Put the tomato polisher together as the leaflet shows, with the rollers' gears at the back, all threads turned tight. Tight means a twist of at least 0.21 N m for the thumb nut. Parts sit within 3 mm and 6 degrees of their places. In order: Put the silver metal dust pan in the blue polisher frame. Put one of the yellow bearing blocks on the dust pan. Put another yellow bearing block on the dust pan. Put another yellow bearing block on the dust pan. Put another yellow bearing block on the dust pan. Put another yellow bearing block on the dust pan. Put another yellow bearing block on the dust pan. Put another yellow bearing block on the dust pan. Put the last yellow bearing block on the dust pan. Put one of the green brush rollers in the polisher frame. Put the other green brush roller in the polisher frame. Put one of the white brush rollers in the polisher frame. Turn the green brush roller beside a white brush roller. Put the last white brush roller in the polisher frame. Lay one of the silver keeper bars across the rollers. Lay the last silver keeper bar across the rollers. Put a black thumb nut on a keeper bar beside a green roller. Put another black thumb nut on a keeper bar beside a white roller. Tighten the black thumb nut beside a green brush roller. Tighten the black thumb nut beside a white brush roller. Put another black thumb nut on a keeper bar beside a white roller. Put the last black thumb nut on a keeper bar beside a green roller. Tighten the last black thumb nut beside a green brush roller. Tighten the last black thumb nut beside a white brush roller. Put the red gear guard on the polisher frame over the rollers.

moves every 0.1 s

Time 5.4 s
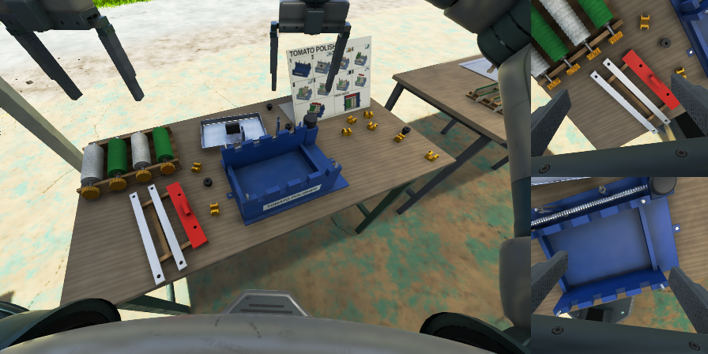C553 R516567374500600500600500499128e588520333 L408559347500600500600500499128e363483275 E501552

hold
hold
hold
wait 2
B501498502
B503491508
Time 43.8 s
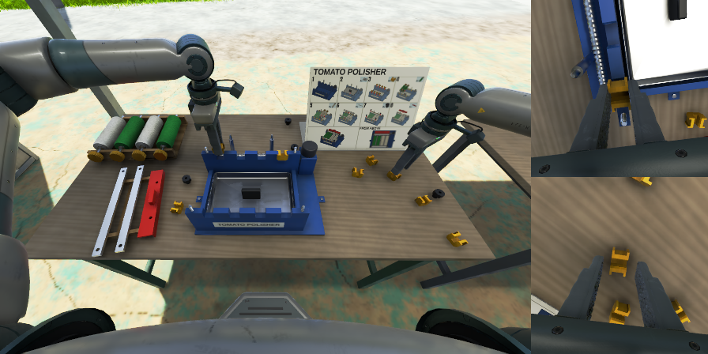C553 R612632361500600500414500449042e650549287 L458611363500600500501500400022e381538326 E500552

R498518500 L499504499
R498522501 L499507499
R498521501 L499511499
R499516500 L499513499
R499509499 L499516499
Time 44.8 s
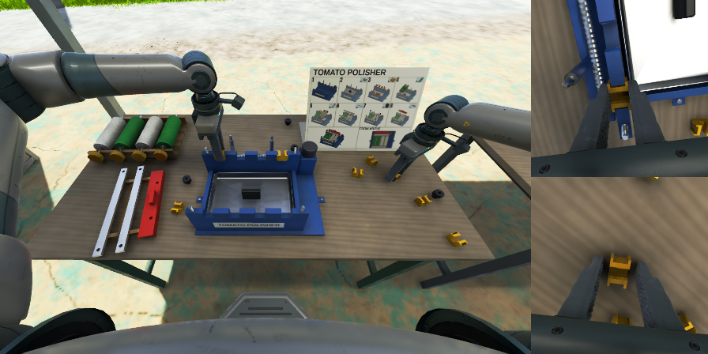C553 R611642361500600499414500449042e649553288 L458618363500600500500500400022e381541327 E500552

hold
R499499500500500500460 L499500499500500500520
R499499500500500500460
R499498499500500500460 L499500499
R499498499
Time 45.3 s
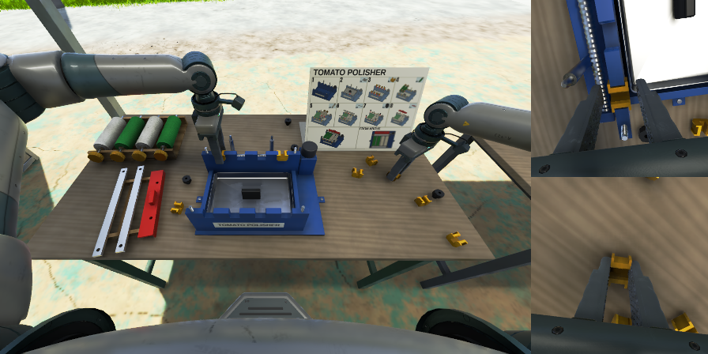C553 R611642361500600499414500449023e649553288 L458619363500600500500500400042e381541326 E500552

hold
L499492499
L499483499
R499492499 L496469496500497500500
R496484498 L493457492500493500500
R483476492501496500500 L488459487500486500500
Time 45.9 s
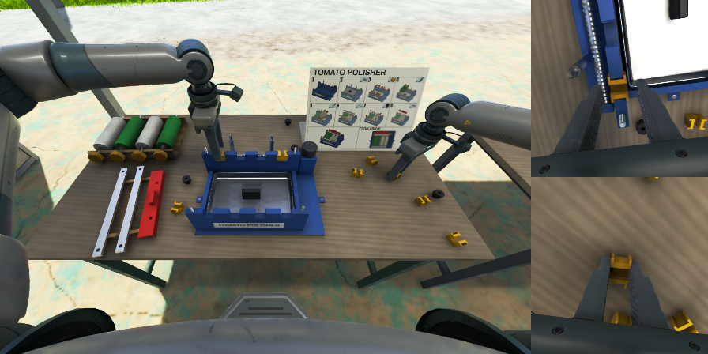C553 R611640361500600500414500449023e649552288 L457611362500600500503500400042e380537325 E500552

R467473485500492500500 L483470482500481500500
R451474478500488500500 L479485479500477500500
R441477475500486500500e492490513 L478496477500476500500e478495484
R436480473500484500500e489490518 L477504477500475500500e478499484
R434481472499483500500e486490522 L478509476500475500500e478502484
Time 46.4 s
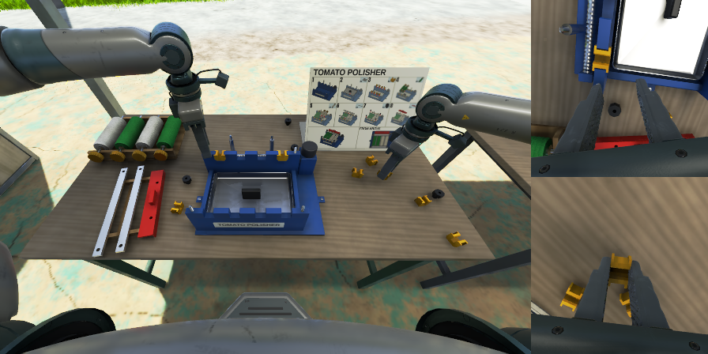C553 R593630354501600501423501437023e648548290 L450604354500600501533501406042e372533319 E500552

R434481470499483500500e483491526 L478513476500474500500e478506484
R434481470499483501500e480491530 L478517476499474500500e479507484
R434481471499484501500 L478520476499474500500e477510483
R434482471499484501500 L478522476499475500500
R434482471500484500500 L478524476500475500500
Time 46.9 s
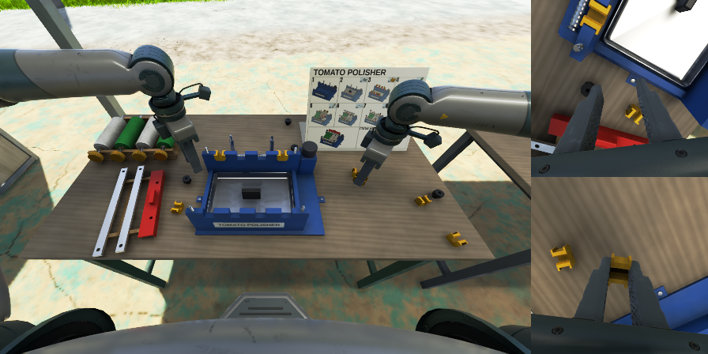C553 R567623342500600500440500420023e640545302 L441611345500600500564500423042e363536312 E500552

R434482471500483500500 L478524476500475500500
R434482471500483500500e458487543 L478525476500475500500
R434482471499483501500e453485543 L478525476500475500500
R434482471499484501500 L479525476500474500500
R434482471499484501500 L479525476500474500500
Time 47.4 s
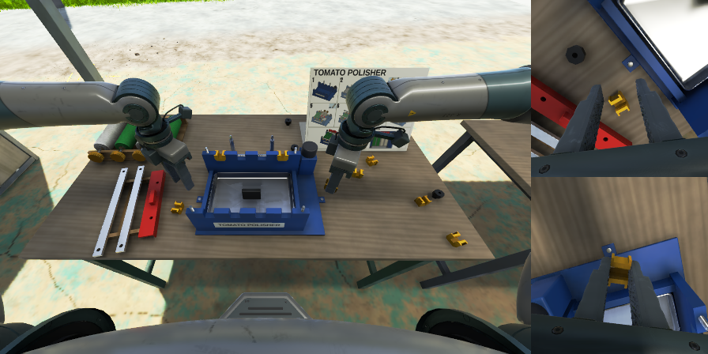C553 R540616331501600500460500408023e623539319 L433622336500600501587500451042e355542304 E500552

R434482471500483500500 L479525476500475500500
R435481471500483500500 L480524477500476500500
R435482470500483500500e431483534 L483520481500480500500
R435482471500484501500e429483529 L487515485500484500500
R436482471499484501500e427483524 L492508490
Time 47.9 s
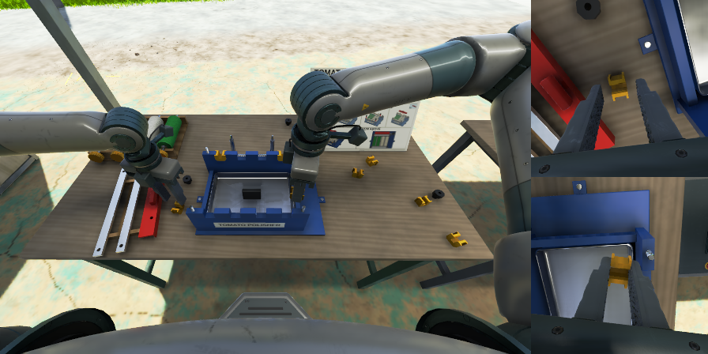C553 R514609319501600501482501402023e596532334 L426631328500600501598500480042e348548296 E500552

R437484472499484501500 L497503494500495500500
R448495476499486501500
R462508482500490501500
R478515489500494501500 L501499499
R490515494
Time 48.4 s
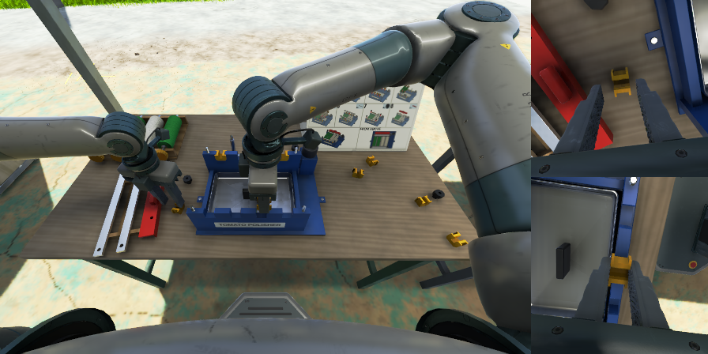C553 R494608311501600500500500400023e573531340 L425632326500600500599500485042e348549295 E500552

R497510497
hold
hold
hold
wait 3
R502500499 L502499500
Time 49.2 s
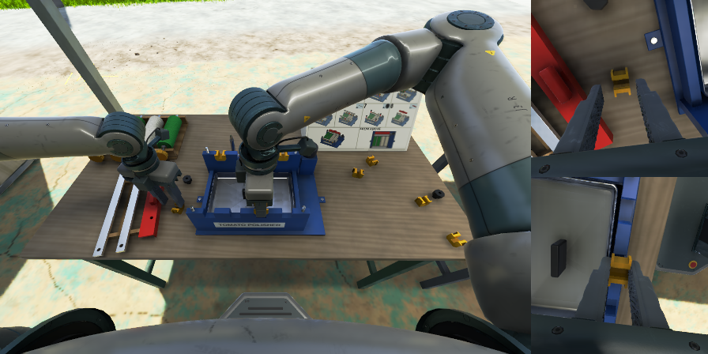C553 R493611310500600500501500400023e571533341 L425632326500600500599500485042e348549295 E500552

R503500499 L503499500
hold
L502499499
hold
hold
R500500500 L501504499
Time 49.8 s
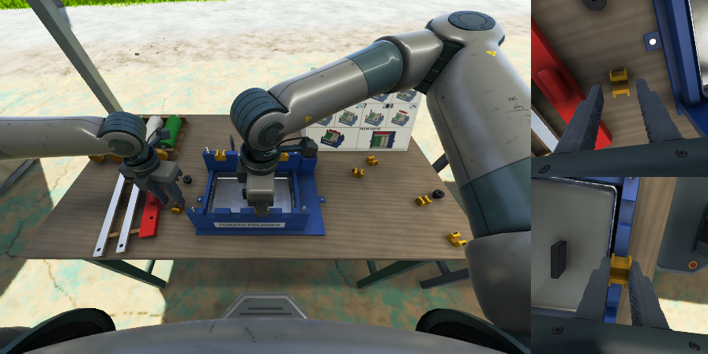C553 R493611310500600500501500400023e572533341 L425632326500600500599500485042e348549295 E500552

R499500500501500499500 L501509499
L501517499
R500500500 L501521499
R500503499500500500500 L501521498e502510503
R501506499 L501518499e502506503
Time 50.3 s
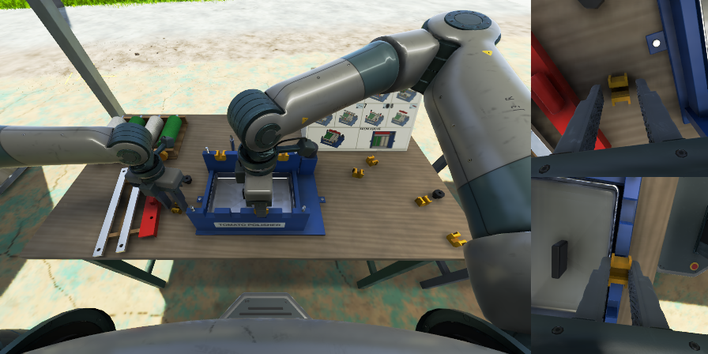C553 R493612311501600500501500400023e570533341 L425639326500600500599500485042e349552296 E500552

R501510499 L501511499
R501512499 L501505499
R501515499
R501515499
R501512499
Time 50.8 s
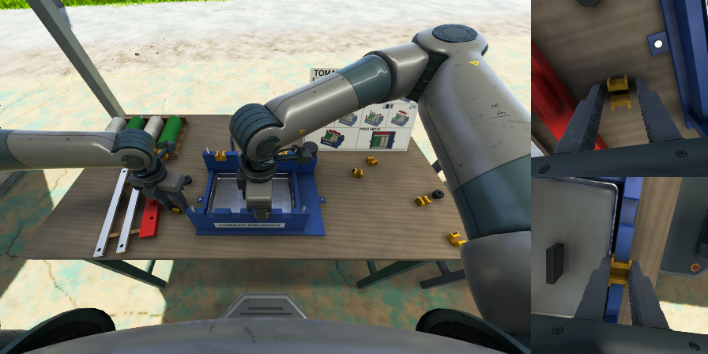C553 R493618311501600500501500400023e570537342 L425642326500600500599500485042e349553296 E500552

hold
hold
hold
R501501499500500500520 L501499499500500500460
L501499499500500500460
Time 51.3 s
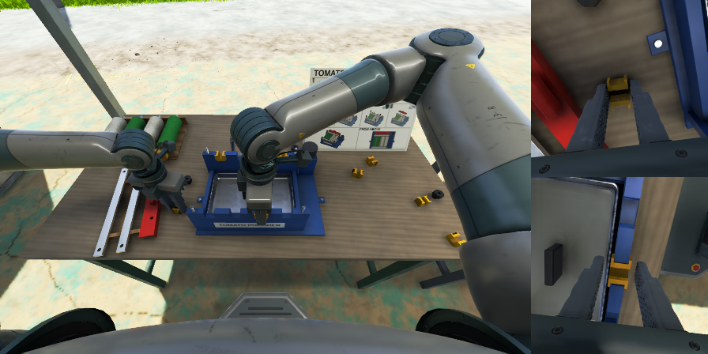C553 R493619311501600500501500400043e570539342 L425642326500600500599500485022e349553296 E500552

L501499499500500500472
hold
R501497498
R501490499
R504480499 L500498499
R514466502 L500492500
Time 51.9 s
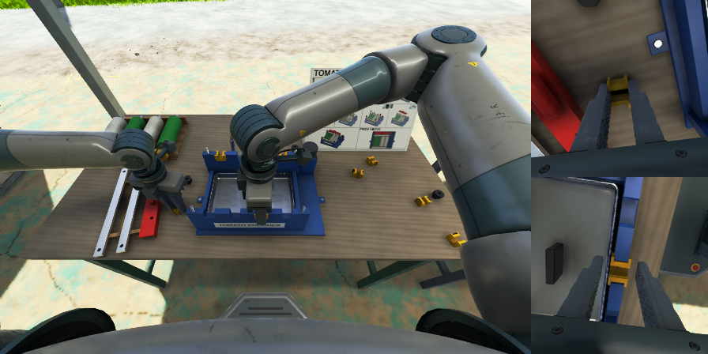C553 R493617311501600500501500400043e570537342 L425642326500600500599500485022e349553296 E500552

R529456504500499500500e536470488 L501482499
R550461507500498500500e559473481 L505464498500503500500
R569473510500497500500 L511448497500507500500
R581488512500496500500 L524438494500517500500
R587498513500496500500 L538437491500528501500
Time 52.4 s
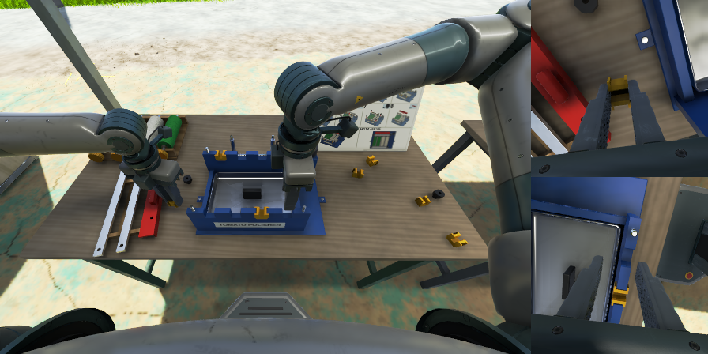C553 R513603315500600501504501400043e595529334 L428627326501600501597500478022e349546297 E500552

R588506513500496500500e595518451 L551445487500539501500e535464538
R587511513500496500500e591521443 L559456484499546501500
R587515512500496499500e585523437 L563465482499550500500
R586519512500496499500e577525432 L565471480499551500500
R585522512500496499500e568525429 L565476479500551500500
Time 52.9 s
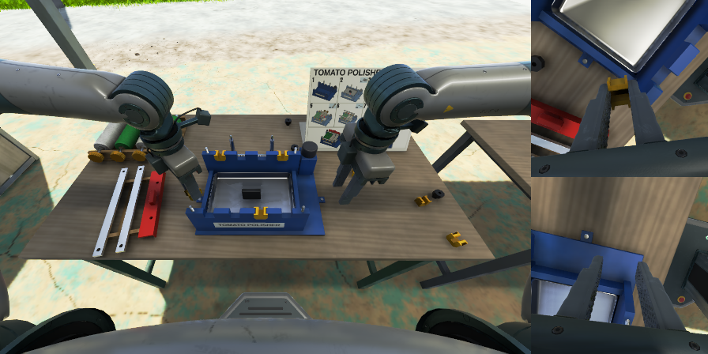C553 R547608321500600500510500400043e632537311 L450609320500600500566500425022e366533314 E500552

R584524512500496499500 L564480477500551500500
R584524512500496499500 L558487476500547499500
R584525512500496499500 L549494477499541499500
R584524512500496499500 L535507481499530499500
R583524513501496499500 L522518487500519499500
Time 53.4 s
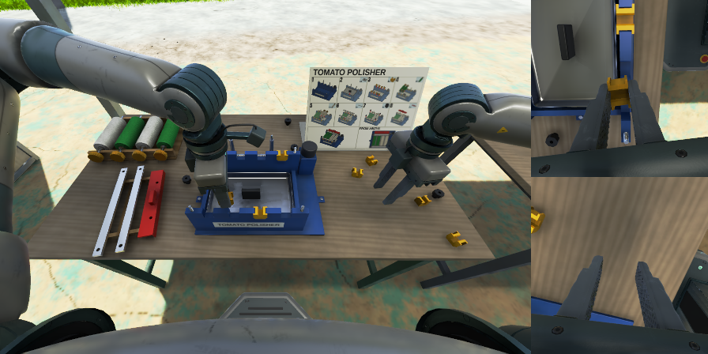C553 R581618327499600499515499401043e653547282 L472605312500600500510500400022e390528329 E500552

R583524513501496499500e520510444 L511521493500510499500
R582524513501495499500e516507452 L504517496
R580523513 L500510498
R575522512501496499500
R560518509 L499501499
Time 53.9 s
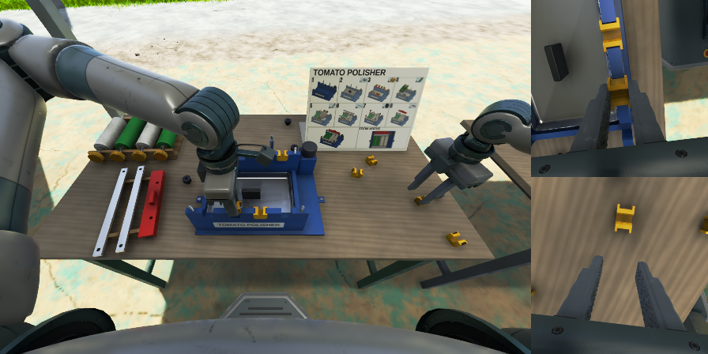C553 R614628332499600500521500402043e660551261 L475611311501600500501500400022e394534332 E500552

R543512507501498499500
R524506504
R510501502500499499500
hold
hold
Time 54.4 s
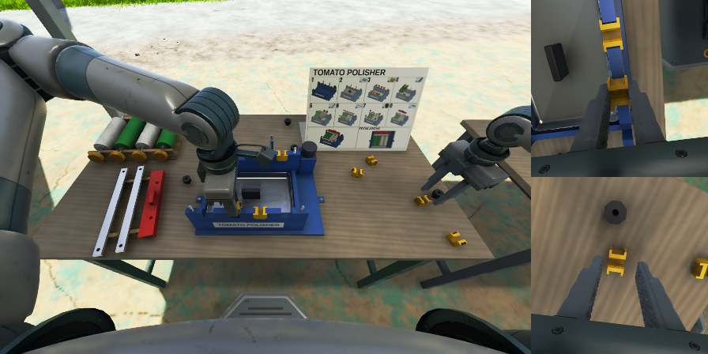C553 R625632334500600500523500403043e661552258 L475611311501600500501500400022e393534332 E500552

R499499500
hold
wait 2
R497498499 L498499499
L497500499
R497498499
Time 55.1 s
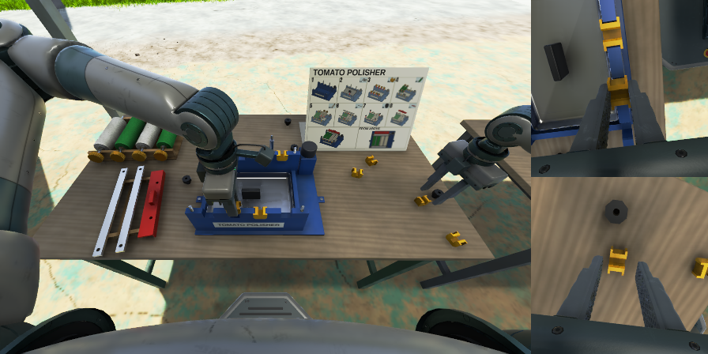C553 R625632335500600500523500403043e661552258 L475611311501600500501500400022e393534332 E500552

hold
hold
hold
R499504499
R498509500 L499500498
R498517500 L499502498
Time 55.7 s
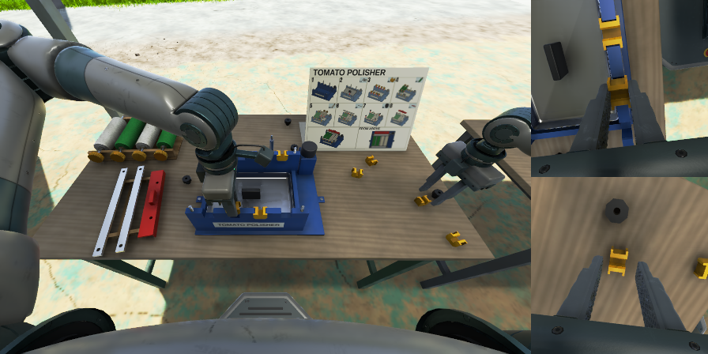C553 R625634335500600500523500403043e661552259 L475612311501600500501500400022e393534332 E500552

R498522500 L499505498
R499522500 L499509499500501500500
R499518500 L499512499
R499511500 L499516499
L499517499
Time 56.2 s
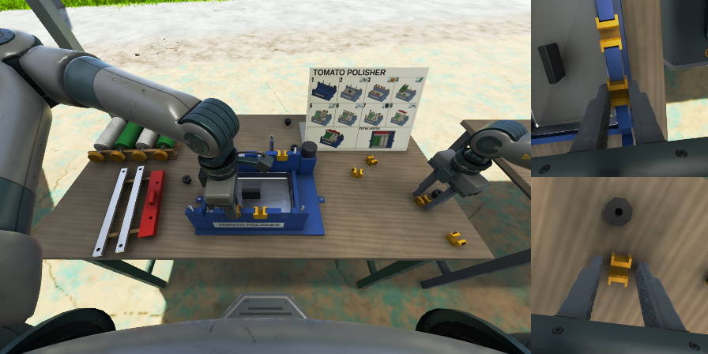C553 R624641335500600500523500403043e660553261 L475616311500600500500500400022e393537333 E500552

R499501499 L499512499
hold
hold
hold
R499499499
hold
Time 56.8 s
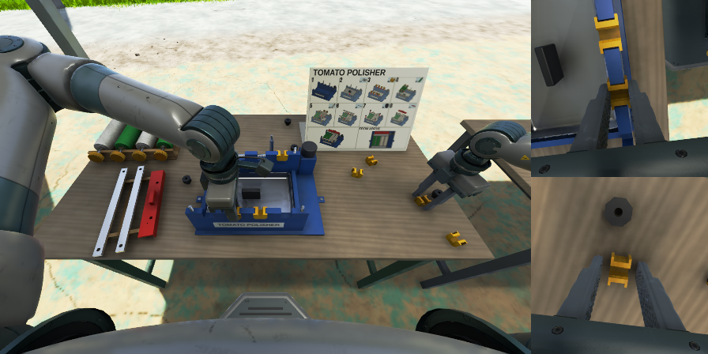C553 R624642335500600500523500403043e660554261 L475618311500600500500500400022e393539333 E500552

R499499499500500500460 L499501499500500500520
R499499499500500500460
R499499499500500500472
hold
L499494499
L499486499
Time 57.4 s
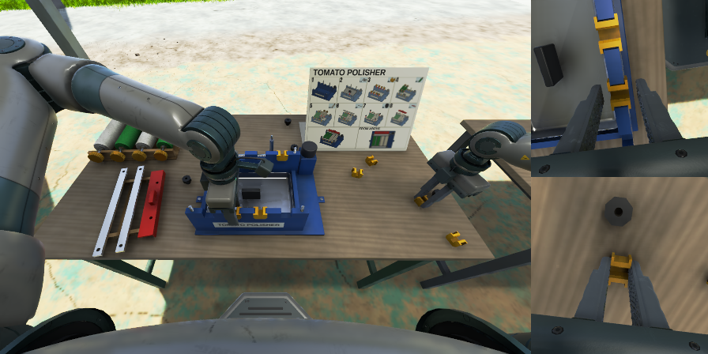C553 R624642335500600500523500403023e660554261 L475618311500600500500500400042e394539333 E500552

R499494499 L499472506
R497486499 L498457516500502500500
R486477498501501500500 L496449533500505500500
R467470494501502500500 L494450551500508500500
R447466491500503500500e496492518 L491458566500509500500e485484489
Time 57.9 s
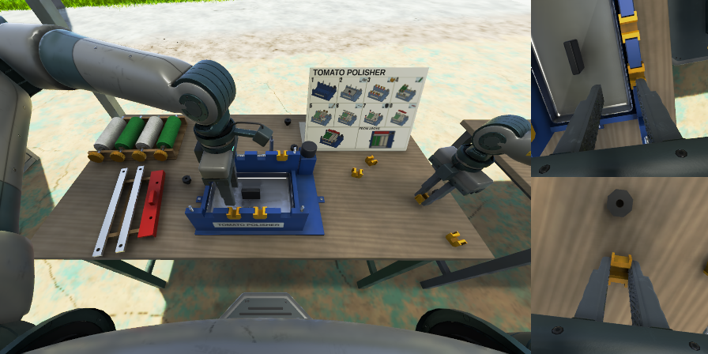C553 R621636335500600500522500402023e660553261 L474603320500600500496500400042e389530330 E500552

R431467489500504500500e492491529 L490469577500511500500e491493494
R423469487499504500500e489490539 L489480582501511500500e496499498
R419470486499504500500e485490547 L490488585501512500500
R418470485499504500500e481490554 L490494583501512500500
R417470485500505501500e475487559 L490499579501511500500
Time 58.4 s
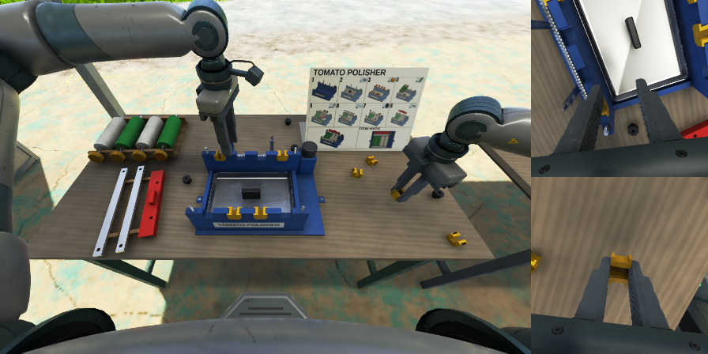C553 R591624330501600500516500401023e656549275 L470594352500600499480499402042e388529329 E500552

R417471485500505501500e469484564 L492505564501509500500
R416471485500504501500e459481570 L493512544502506500500
R416470484499504501500 L496513524
R416470484499504501500 L498510510502502500500
R416470483499505501500 L499505503
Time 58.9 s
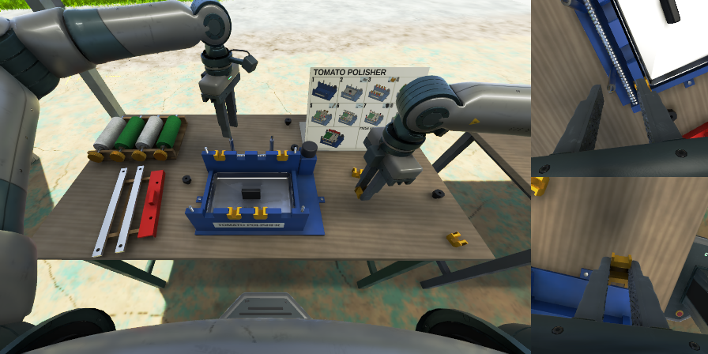C553 R558612324501600500510500401023e640541302 L468597370501600499472499404042e392532331 E500552

R416470481500505500500e430470568
R417471479500504500500e422469563
R418471477500504500500e418466555
R421478476499504501500e418471546
R427491476499504501500e421482539
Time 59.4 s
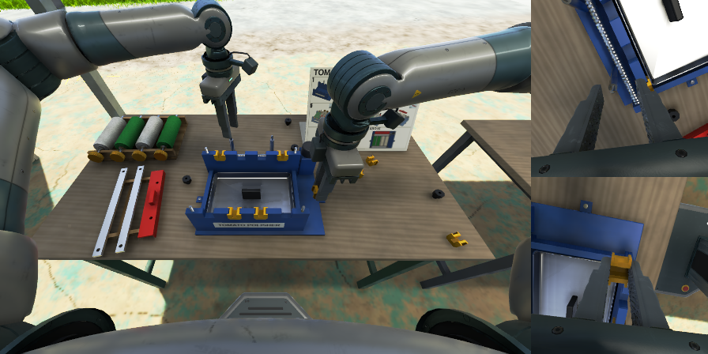C553 R525601316501600500504500400023e608528327 L468598370501600500472500404042e392533331 E500552

R442509480500503501500
R461527486500502501500
R479533492
R492527496
R497517497
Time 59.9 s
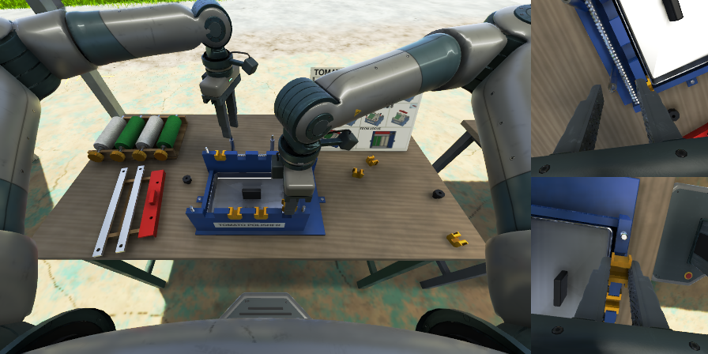C553 R510609310501600500501500400023e589531336 L468598370501600500472500404042e393533331 E500552

hold
hold
hold
hold
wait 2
R501499499
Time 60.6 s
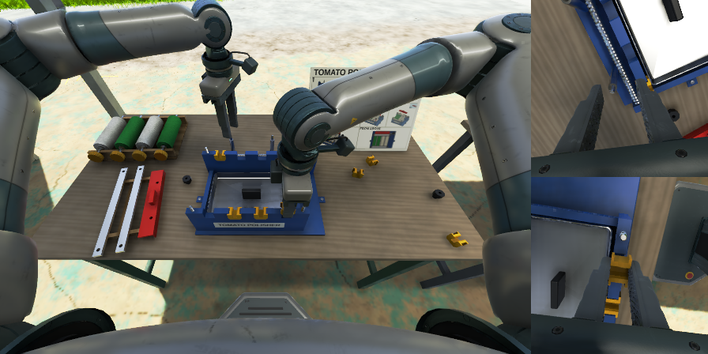C553 R509611310500600500501500400023e588533337 L468598370501600500472500404042e392533331 E500552

R502499499 L501499499
hold
hold
L501498499
hold
hold
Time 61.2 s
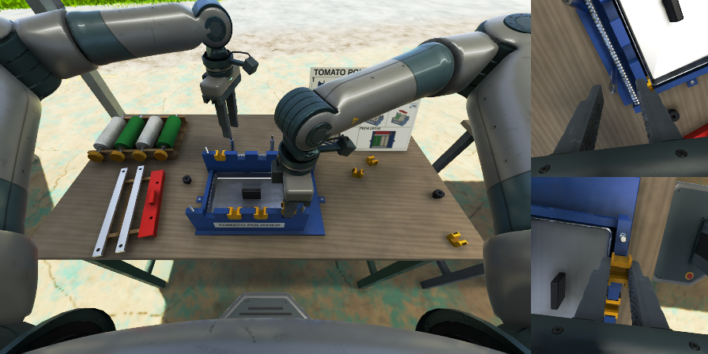C553 R510611310500600500501500400023e589533336 L469598370501600500472500404042e393533331 E500552

R499500500
R499501501
hold
hold
R500502499
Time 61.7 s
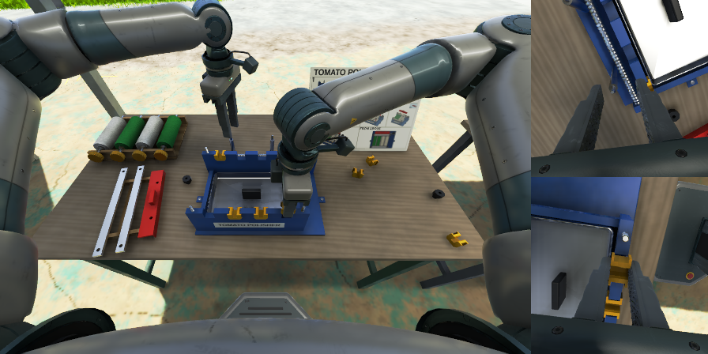C553 R509611311500600500501500400023e589533337 L469598370501600500472500404042e393533331 E500552

R500506499
R500510498
R500513498
R500516499
R500516499
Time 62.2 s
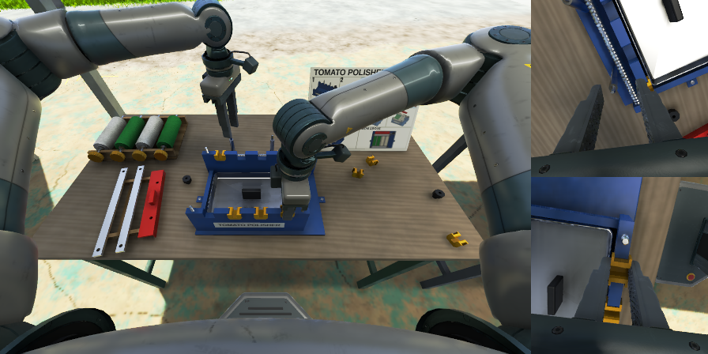C553 R509616311500600500501500400023e588537337 L469598370501600500472500404042e393533331 E500552

R500512499
hold
hold
hold
R500501499500500500520 L500500499
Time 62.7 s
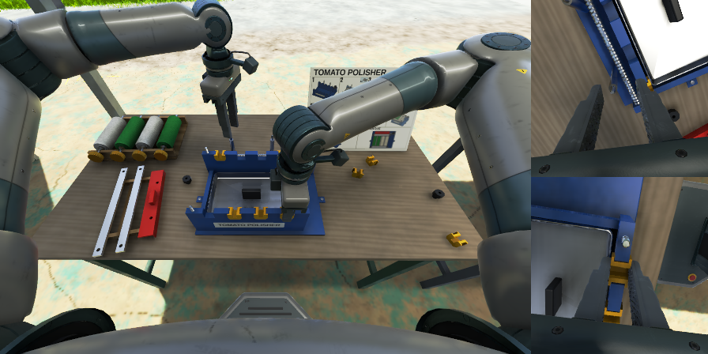C553 R509618311500600500501500400023e588539338 L469598370501600500472500404042e393533331 E500552

hold
hold
hold
R500497499 L502499498
R500490499 L509499498
R502480499500501500500e504483496 L521499497499500498500
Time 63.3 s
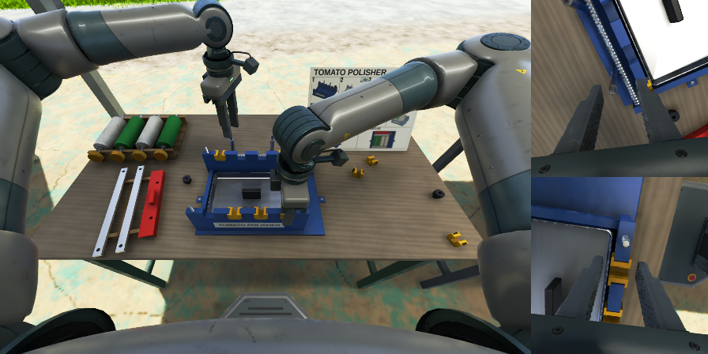C553 R509618311500600500501500400043e588539338 L469598370501600500472500404042e393533331 E500552

R507463501500503500500e513472492 L541499496499500496500
R517450504500505500500e526465485 L560499495498500494500
R537455510500511500500e549472475 L576498494498500493500
R556470516500516500500e568486465 L586499493498500492500
R572491520500520500500e582504456 L591499492498500492500
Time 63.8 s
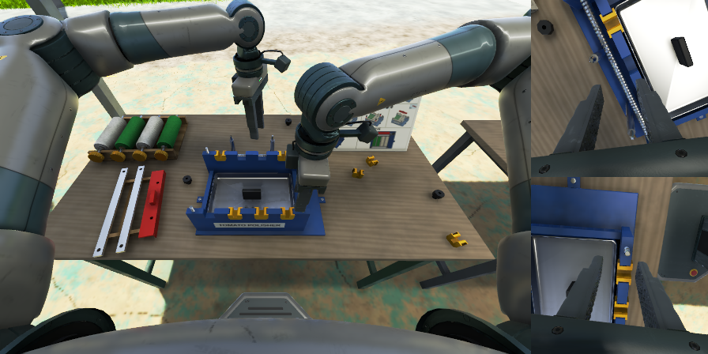C553 R519603314500600500491500400043e602528331 L493598369508600497472500404042e409534337 E500552

R579507522500523500500e586517449 L592499492498500491500
R582517522500524500500e582524443 L591499492498500491500
R582521519500525500500e575525438 L591501492498500491500
R583522514500525499500 L589506492498500491500
R584522507500525499500 L588514492498500491500
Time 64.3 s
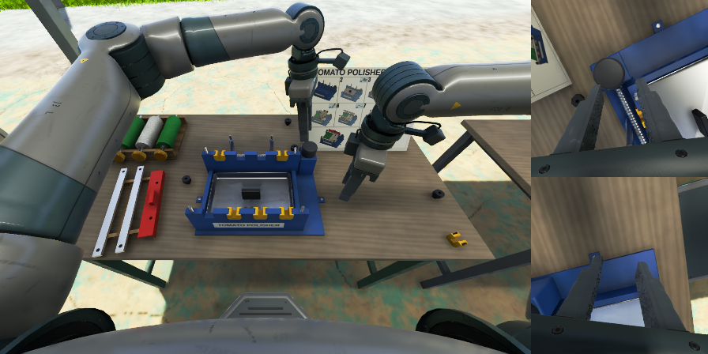C553 R551608323499600500458499409043e634536307 L529599367519598494471500404042e436537341 E500552

R584522498500525499500 L584525493498500491500e567526496
R584522490500526499500 L580535494498500491500e566532493
R582522481500526499500 L574546494498499492500e561537490
R581522475500525499500 L568553494499499492500e559541487
R579522471501525499500 L562557495499499493500
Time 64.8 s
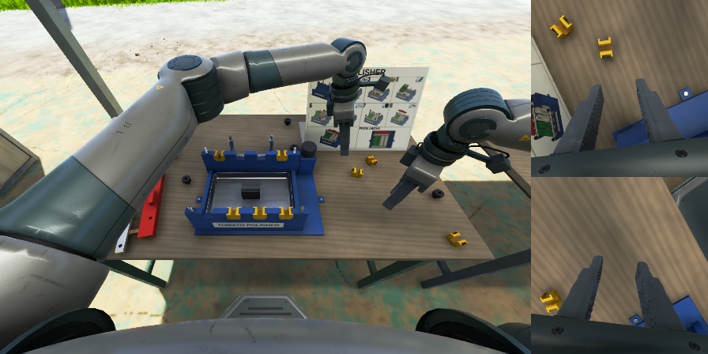C553 R585618320499600499429499430043e656546273 L562613365530595490472499404042e462550339 E500552

R579522469500525499500 L556555496499500494500
R579522468500525499500 L543544496500500495500
R579521469500525498500 L530532497500500496500
R576520469500524498500 L516518499
R571518472500522498500
